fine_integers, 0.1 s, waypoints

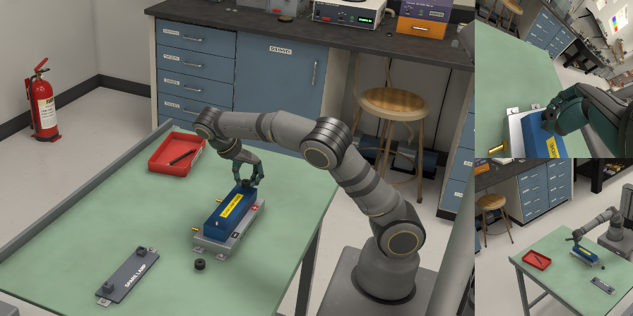R 455 -95 85, 0 -1 -100, -80 -60 0, 18, tips 11 22 105, 19 53 105, 3 52 104. Base. Camera 43 1015 842, 32 -80 -50, -92 -40 5
45506,-9524,8452,28095,-13953,84,1774,1141,2214,10482,1857,5291,10528,294,5206,10409,0,0,0

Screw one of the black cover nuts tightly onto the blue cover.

45465,-9503,8458,28040,-14054,27,2104,1246,2008,10503,1832,5505,10517,290,5407,10425,2,6,6
